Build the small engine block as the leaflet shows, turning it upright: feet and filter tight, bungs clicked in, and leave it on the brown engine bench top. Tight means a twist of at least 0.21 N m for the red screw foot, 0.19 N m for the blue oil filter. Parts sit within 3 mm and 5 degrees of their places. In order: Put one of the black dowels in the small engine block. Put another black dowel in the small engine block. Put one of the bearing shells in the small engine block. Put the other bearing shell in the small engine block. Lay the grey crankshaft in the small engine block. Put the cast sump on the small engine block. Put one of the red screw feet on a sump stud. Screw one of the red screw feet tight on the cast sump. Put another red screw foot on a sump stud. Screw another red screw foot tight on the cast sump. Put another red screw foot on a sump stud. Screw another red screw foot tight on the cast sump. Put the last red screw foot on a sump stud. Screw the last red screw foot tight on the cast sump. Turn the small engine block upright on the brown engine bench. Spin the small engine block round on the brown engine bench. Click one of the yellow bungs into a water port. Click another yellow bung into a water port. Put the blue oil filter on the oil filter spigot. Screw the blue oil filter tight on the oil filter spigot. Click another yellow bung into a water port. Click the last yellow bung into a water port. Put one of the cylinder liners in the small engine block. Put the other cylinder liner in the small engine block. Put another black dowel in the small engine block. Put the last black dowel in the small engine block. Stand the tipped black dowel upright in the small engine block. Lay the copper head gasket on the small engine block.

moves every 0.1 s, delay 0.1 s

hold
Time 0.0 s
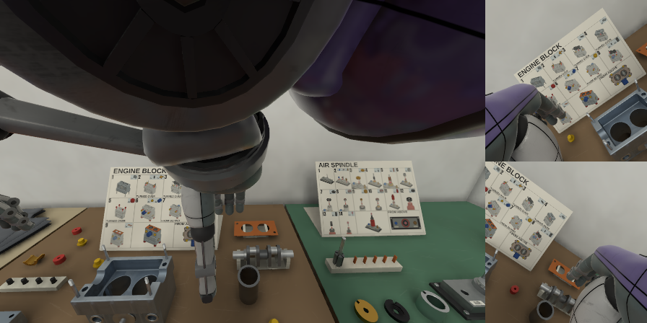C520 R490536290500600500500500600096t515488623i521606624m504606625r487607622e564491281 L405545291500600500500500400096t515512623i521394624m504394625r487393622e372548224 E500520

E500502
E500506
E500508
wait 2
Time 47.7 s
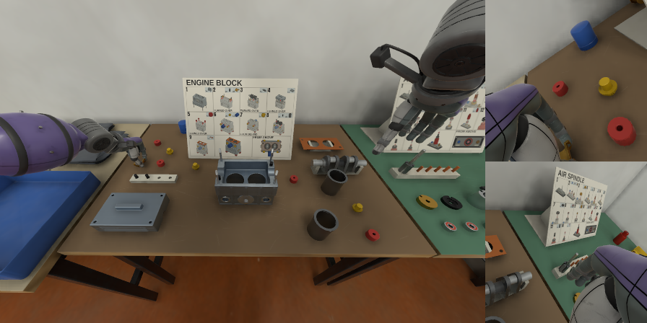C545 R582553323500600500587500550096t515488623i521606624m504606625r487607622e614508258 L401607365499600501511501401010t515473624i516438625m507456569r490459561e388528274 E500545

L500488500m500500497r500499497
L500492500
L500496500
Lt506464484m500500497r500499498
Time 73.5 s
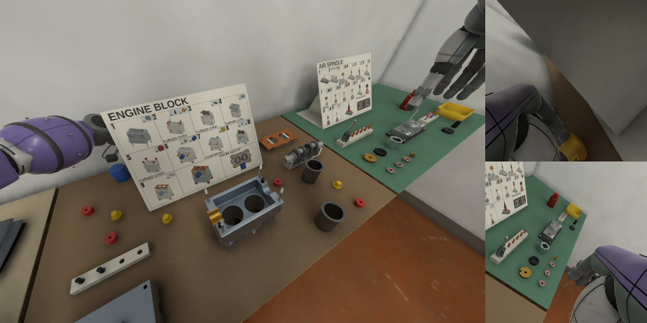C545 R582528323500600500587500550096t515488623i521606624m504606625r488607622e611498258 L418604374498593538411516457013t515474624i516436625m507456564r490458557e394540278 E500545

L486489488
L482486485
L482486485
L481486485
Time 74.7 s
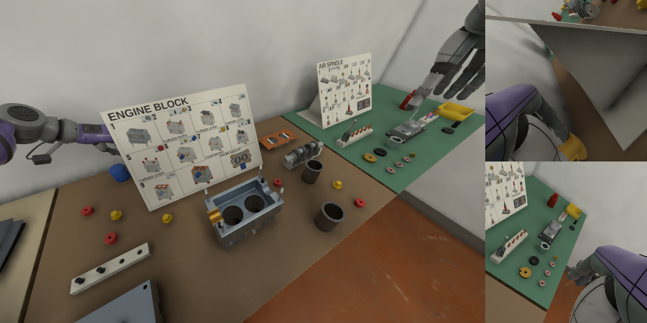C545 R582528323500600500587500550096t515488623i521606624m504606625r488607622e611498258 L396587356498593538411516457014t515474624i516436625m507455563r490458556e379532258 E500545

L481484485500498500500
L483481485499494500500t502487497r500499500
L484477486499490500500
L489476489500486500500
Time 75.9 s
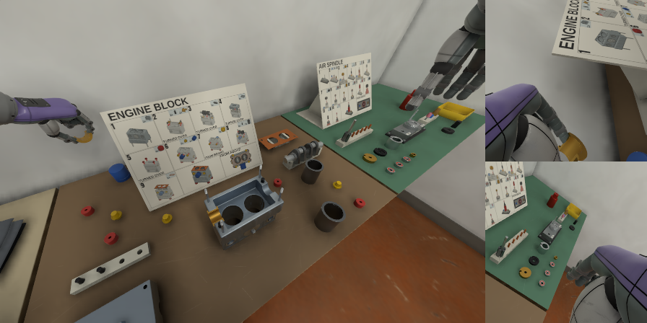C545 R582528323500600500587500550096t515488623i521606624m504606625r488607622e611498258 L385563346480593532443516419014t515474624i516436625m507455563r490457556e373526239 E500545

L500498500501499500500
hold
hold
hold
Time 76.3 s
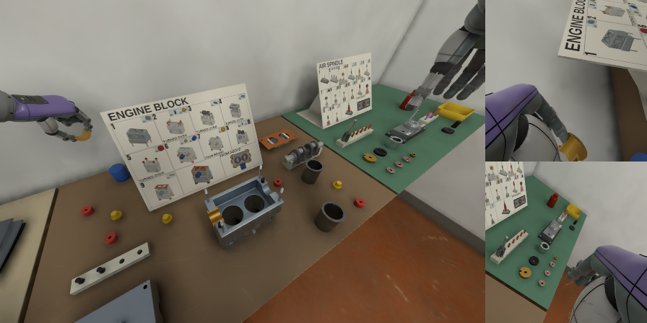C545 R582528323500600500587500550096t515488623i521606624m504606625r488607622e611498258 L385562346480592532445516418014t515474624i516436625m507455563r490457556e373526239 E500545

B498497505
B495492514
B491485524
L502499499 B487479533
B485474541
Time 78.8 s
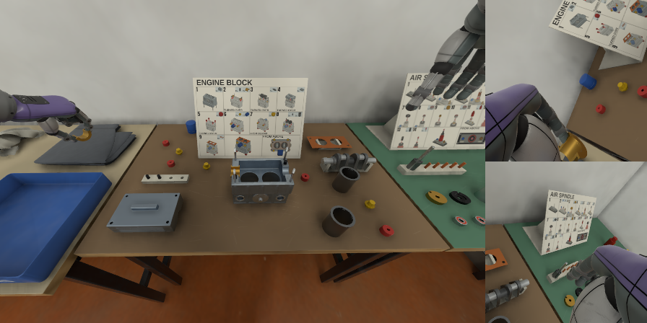C545 R582528323500600500587500550096t515488623i521606624m504606625r488607622e611498258 L385563346480593531445516418013t516474624i515436625m507455563r490457556e373526239 E500545

L505508506
L510515510
L514521515t500487497i502512497
L517526518
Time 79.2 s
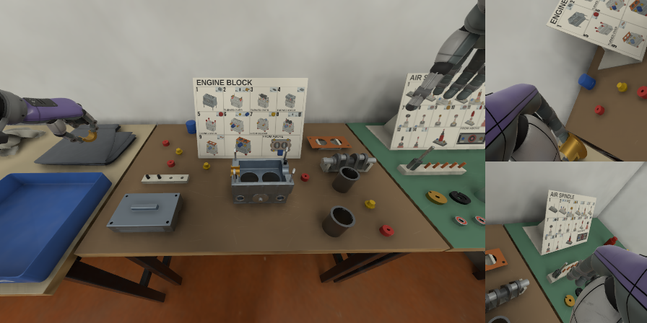C545 R582528323500600500587500550096t515488623i521606624m504606625r488607622e611498258 L387566349480593532445516418013t516474624i515436625m507455563r490457556e373527242 E500545

L518527520
L518528520
L518528519
L518528519
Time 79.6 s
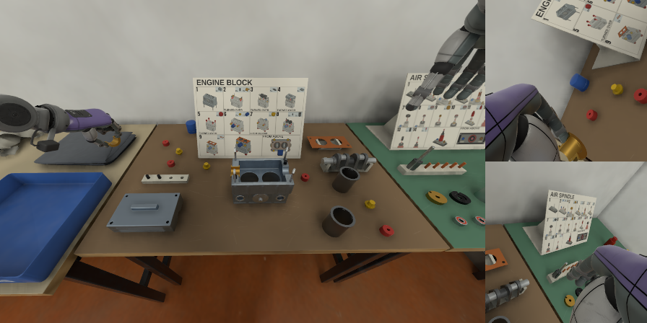C545 R582528323500600500587500550096t515488623i521606624m504606625r488607622e611498258 L396579358480593531445515418013t515474624i515435626m507455563r490457556e377530253 E500545

L518528520
L518528520
L517527519e513507524
L517526518
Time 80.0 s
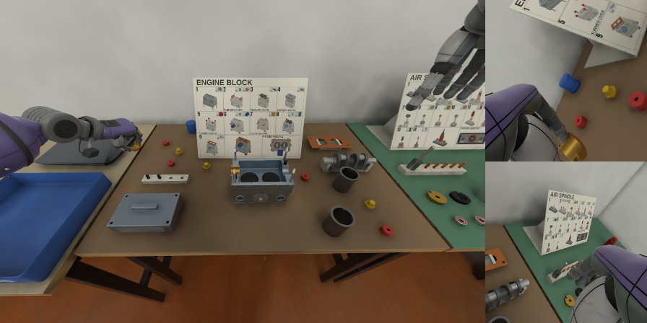C545 R582528323500600500587500550096t515488623i521606624m504606625r488607622e611498258 L403591366480593531445516418013t515474624i515435626m507455563r490457556e382534264 E500545

L516522517501499500500
L512518513
L507511508
hold
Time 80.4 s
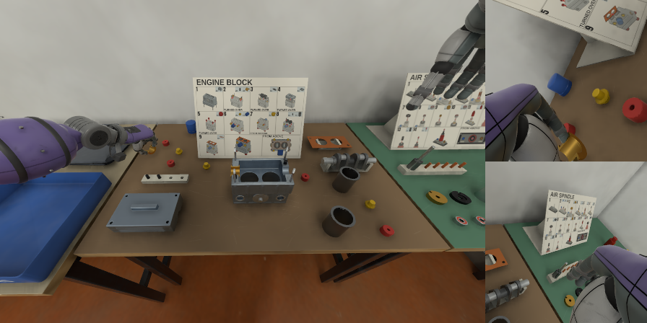C545 R582527323500600500587500550096t515488623i521606624m504606625r488607622e611498258 L409600373480593531446516418013t515474624i515435626m507455563r490457556e387537270 E500545

L501501501
hold
hold
L500506500498500501500
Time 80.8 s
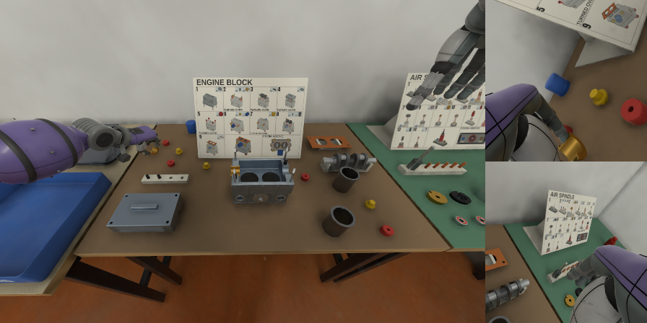C545 R582527323500600500587500550096t515488623i521606624m504606625r488607622e611498258 L410601373480593532446516418013t515474624i515435626m507455563r490457556e387537271 E500545

L500513501497500502500
L500515501496500502500
L500514500497500501500
L500510500498500501500
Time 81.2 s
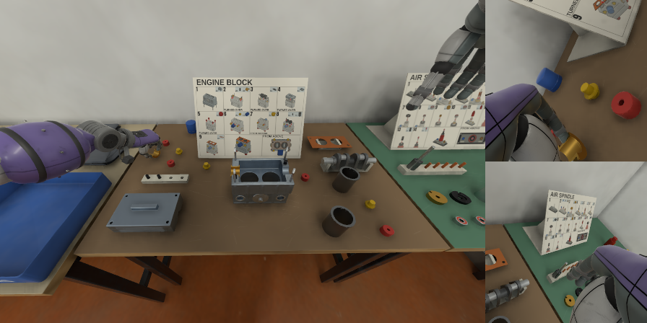C545 R582527323500600500587500550096t515488623i521606624m504606625r488607622e611498258 L410605373478594527445511417013t515474624i515435626m507455563r490457556e389538273 E500545

L500507500
hold
hold
hold
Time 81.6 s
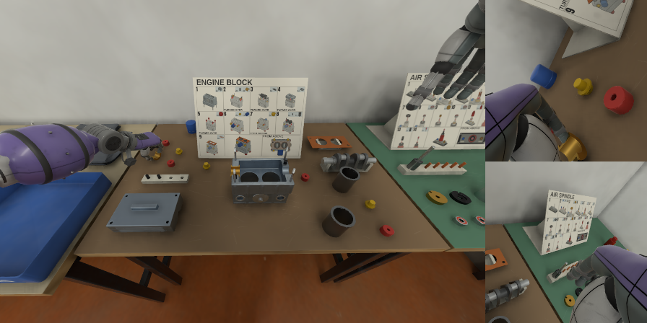C545 R582527323500600500587500550096t515488623i521606624m504606625r488607622e611498258 L410608373477594526445510417013t515474624i515435626m507455563r490457556e390540274 E500545

L500500500t500494498i501507498
Lt499500500i500501500
Lt500501500i500499500
Lt500501500i500498500
Lt501501500i500498500
Lt500502500i500497500
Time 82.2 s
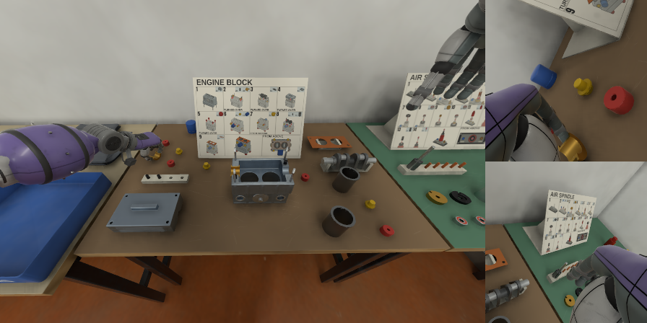C545 R582527323500600500587500550096t515488623i521606624m504606625r488607622e611498258 L410608373477594526445510417017t515476624i515433626m507455563r490457556e390540274 E500545

Lt500508500i500491500m500501504r500502504
Lt500510500i500489500m500502507r500501505
Lt500507500m500502508r500501505
Lt500502500m500500506r500501505
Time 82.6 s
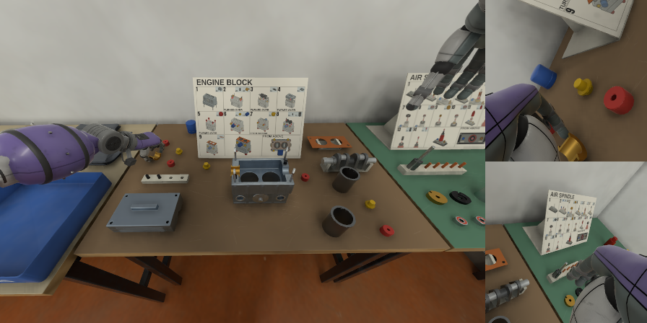C545 R582527323500600500587500550096t515488623i521606624m504606625r488607622e611498258 L410608373477594526445510417030t515485624i515423626m507457569r490458560e390540274 E500545

Lm500499505r500501505
Lr500501504
hold
hold
L500499500
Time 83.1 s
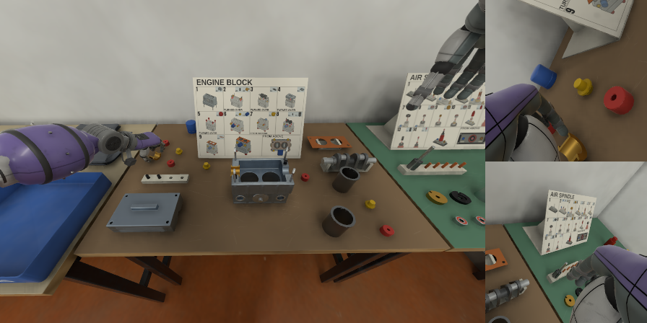C545 R582527323500600500587500550096t515488623i521606624m504606625r488607622e611498258 L410608373477594526445510417030t515484624i515421626m507456574r490459566e390540274 E500545

L501496499
L502492498
L503487497
L504484496
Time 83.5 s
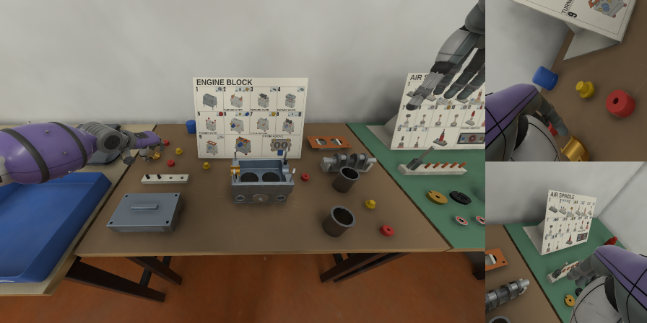C545 R582527323500600500587500550096t515488623i521606624m504606625r488607622e611498258 L410606373477594526445510417030t515484624i515421626m507456574r490459566e389539273 E500545

L504483495
L504485495e496490497
L503490497
L501495499
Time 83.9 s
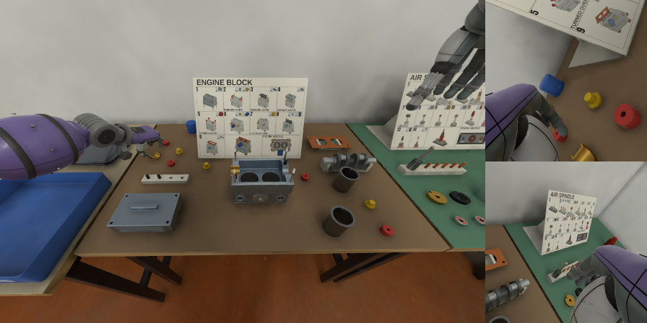C545 R582527323500600500587500550096t515488623i521606624m504606625r488607622e611498258 L412599371477594526445510417030t515484624i515421626m507456574r490459566e387536271 E500545

hold
L500499500
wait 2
L500500500500498499500t500498500i500503500
L500499501500495498500t500494499i500507499m500500499r500500499
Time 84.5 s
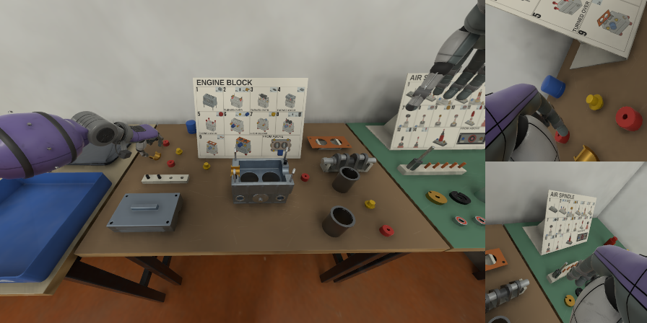C545 R582528323500600500587500550096t515488623i521606624m504606625r488607622e611498258 L412598371477594526446510417030t515484624i515421626m507456574r490459566e387535271 E500545

L500499501500490498500t500498500i500502500m499500500r500500501
L500498502500486497500t500494499i500506499m500500499r500500499
L500498503500483496500t500501500i500498500m500500501r500500501
L500498503500482496500i500499500
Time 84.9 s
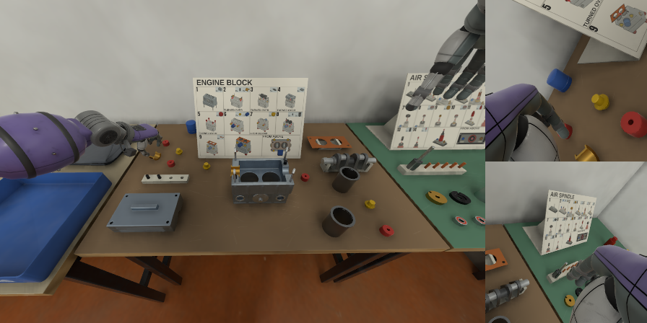C545 R582528323500600500587500550096t515488623i521606624m504606625r487607622e611498258 L412598371477595522460512409023t515480624i515427625m506456573r490459565e387536271 E500545

L499497504500482496500
L499497503500482496500
L499497503500482496500
L500497503500482496500
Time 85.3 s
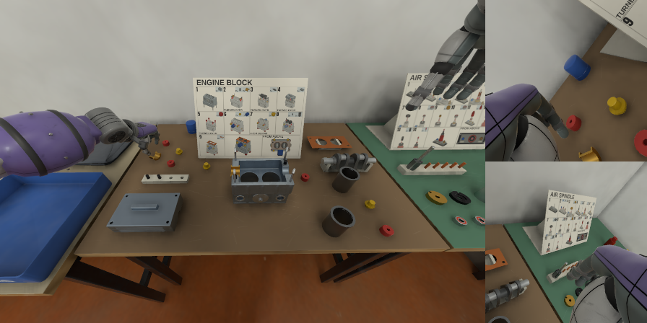C545 R582528323500600500587500550096t515488623i521606624m504606625r488607622e611498258 L412597372478596516487513402026t515481624i515425625m506456574r490459566e389537274 E500545

L500497503500481495500
L499498502500482496500e507499508
L499497503500482496500
L499497503500482496500
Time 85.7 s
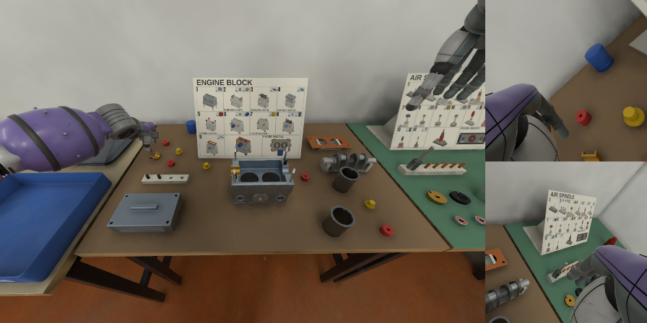C545 R582528323500600500587500550096t515488623i521606624m504606625r488607622e611498258 L411596373481597511511513402026t515481624i515425625m506456574r490459566e391538276 E500545

L499497503500482496500
L499497503500482496500
L500498503500482496500
L500498502500482496500
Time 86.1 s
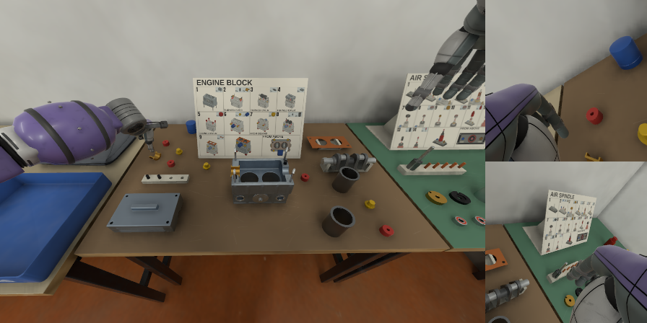C545 R582528323500600500587500550096t515488623i521606624m504606625r488607622e611498258 L411595374485599506538512408026t515481624i515425625m506456574r490459566e395538280 E500545

L499498502499482496500
L499497503499482496500e513497511
L499497503500482496500
L499497503500482496500
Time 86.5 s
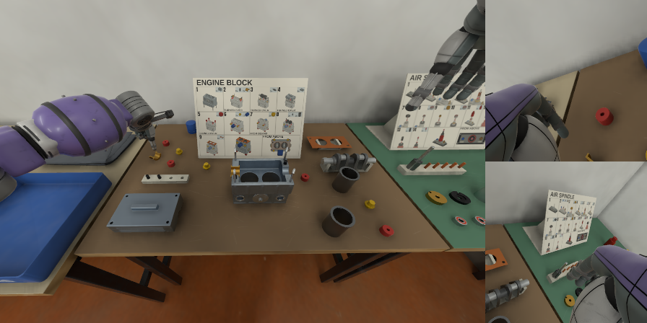C545 R582528323500600500587500550096t515488623i521606624m504606625r488607622e611498258 L411594375490599502562508422026t515481624i515425625m506456574r490459566e401538285 E500545

L499498502500482496500
L499499502500483496500
L499501502500483496500
L499504502500484497500
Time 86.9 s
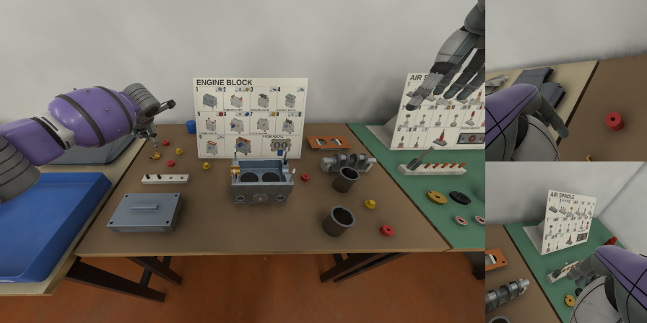C545 R582528323500600500587500550096t515488623i521606624m504606625r488607622e611498258 L411593376497600500582502443026t515481624i515425625m506456574r490459566e408538290 E500545

L499509501500490498500
L500512501500496499500
L500508500
L500503500
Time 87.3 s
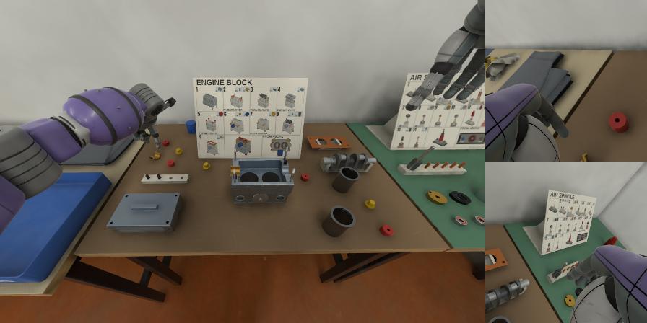C545 R582528323500600500587500550096t515488623i521606624m504606625r488607622e611498258 L411596376500600500589500454026t515481624i515425625m506456574r490459566e412540292 E500545

hold
hold
L500503500
L500507500
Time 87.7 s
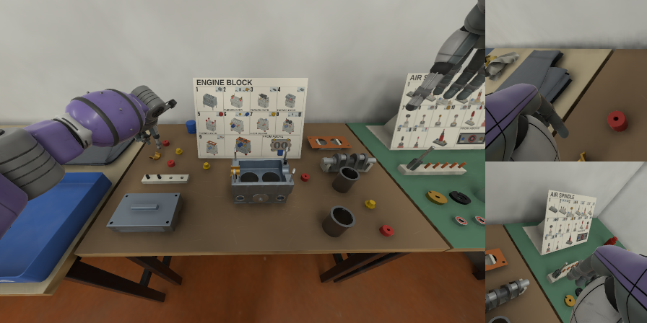C545 R582528323500600500587500550096t515488623i521606624m504606625r488607622e611498258 L411597376500600500589500454026t515481624i515425625m506456574r490459566e412541292 E500545

L500514500
L500519500
L500521500e505507502
L500519500e505506502
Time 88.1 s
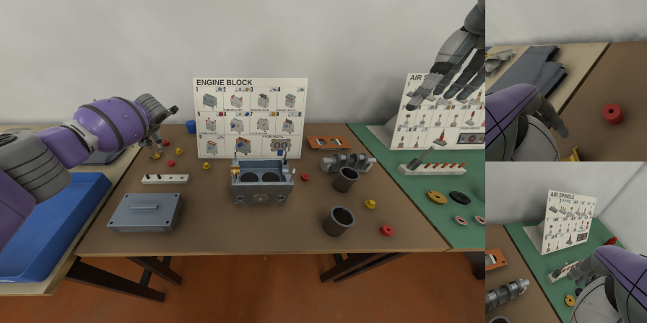C545 R582528323500600500587500550096t515488623i521606624m504606625r488607622e611498258 L411603376500600500589500454026t515481624i515425625m506456574r490459566e413543292 E500545

L500513500e503504501
L500509500
L500504500
hold
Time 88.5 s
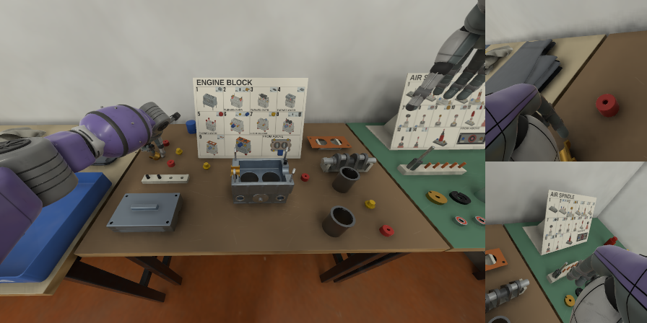C545 R582528323500600500587500550096t515488623i521606624m504606625r488607622e611498258 L411608376500600500589500454026t515481624i515425625m506456574r490459566e414545292 E500545

hold
Lt500496501i500505500
hold
Lt500496500i500505500
Lt500495500i500505500
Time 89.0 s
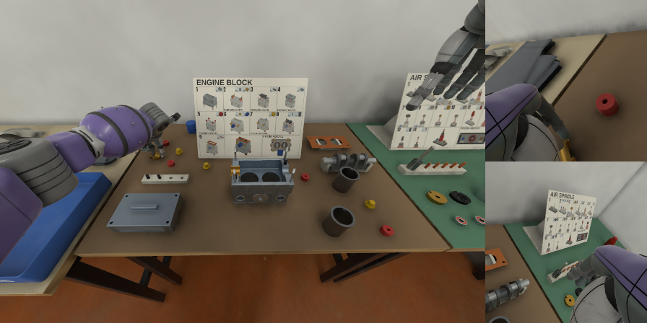C545 R582528323500600500587500550096t515488623i521606624m504606625r487607622e611498258 L411609376500600500589500454021t515478625i515429625m506456574r490459566e414545292 E500545

Lt500495500i500505500
Li500505500
Lt500495500i500505500
Lt500495500i500505500
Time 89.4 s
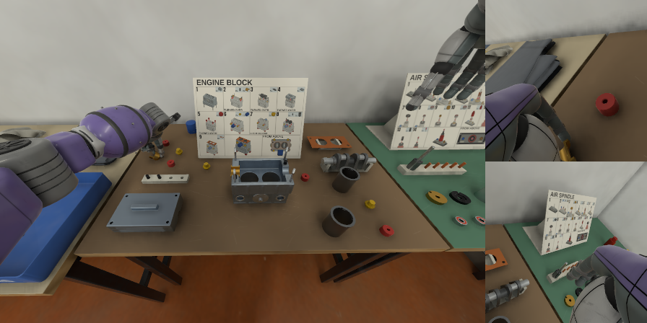C545 R582528323500600500587500550096t515488623i521606624m504606625r488607622e611498258 L411609376500600500589500454013t515474625i515434626m506456574r490459566e414545292 E500545

Lt500493498i500507498
Lt502479493i503520492m500500497r500500497
Lt504467486i506532485
Lt504463484i507535483m500500497r500500497
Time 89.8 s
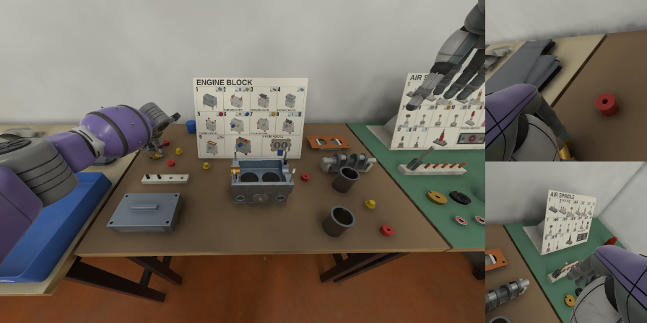C545 R582528323500600500587500550096t515488623i521606624m504606625r488607622e611498258 L411609376500600500589500454010t515472624i515436625m507456573r490459565e414545292 E500545

L500499500t504463484m500500497r500500497
L500496500m500500497
L500492500t504464483m500500497r500500497
L500487500i507534483m500500497r500499497
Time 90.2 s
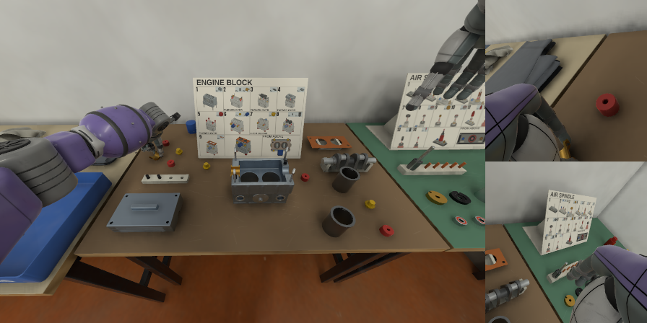C545 R582528323500600500587500550096t515488623i521606624m504606625r488607622e611498258 L411608376500600500589500454009t515471624i515437625m507456570r490459561e414545292 E500545

L500486500
L500489500i507535482m500500497r500499497
L500494500
Lt504465484m500500497r500499498
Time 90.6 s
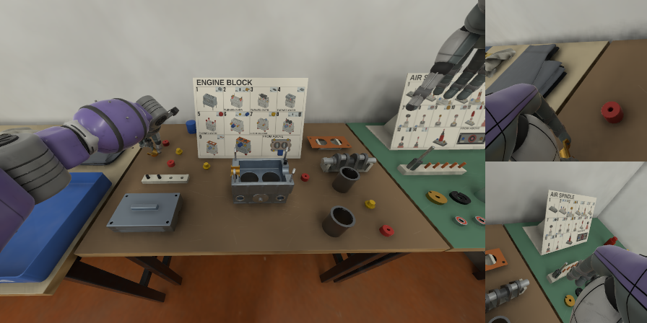C545 R582528323500600500587500550096t515488623i521606624m504606625r487607622e611498258 L411603376500600500589500454009t515470624i515436625m507456567r490458558e413543292 E500545

hold
hold
L501493500m500499498r500499499
L503486500500502500500
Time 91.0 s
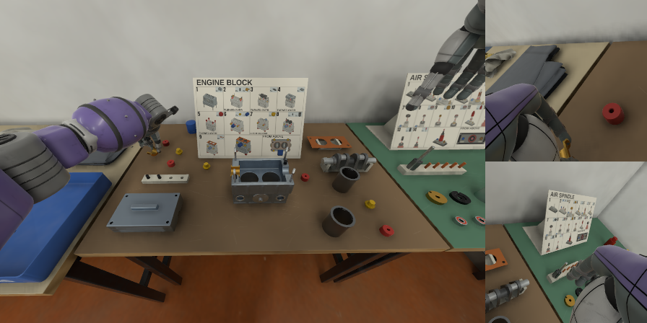C545 R582528323500600500587500550096t515488623i521606624m504606625r488607622e611498258 L411602376500600500589500454009t515470624i515436625m507456564r490457556e412542292 E500545

L512481498500507500500
L523480496500513500500
L529484495500517500500
L532488495499518500500
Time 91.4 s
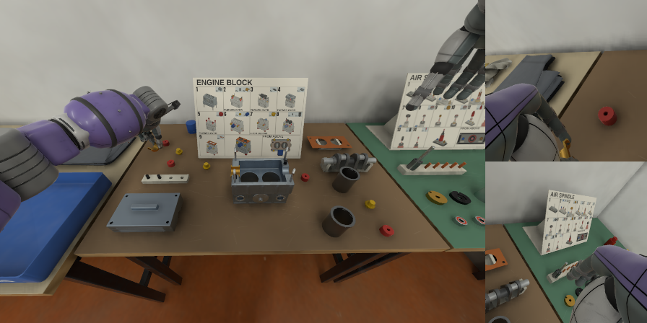C545 R582528323500600500587500550096t515488623i521606624m504606625r488607622e611498258 L416595375500600500584500445010t515470624i515436625m507455562r490457556e409540291 E500545

L533490495499518500500e494494496
L534490494500519500500e494493497
L532490494500519500500e495495497
L532490495499519499500e497496498
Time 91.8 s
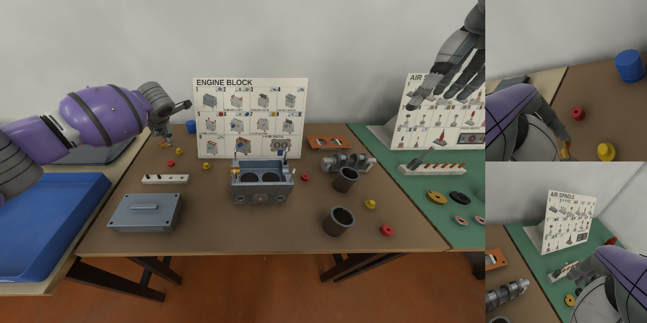C545 R582528323500600500587500550096t515488623i521606624m504606625r488607622e611498258 L430590373499600500566501425010t515470624i515436625m507455562r490457556e406537289 E500545

L533490495499519499500e499495500
L533491495500519499500
L533490494500519500500
L532490494500519500500
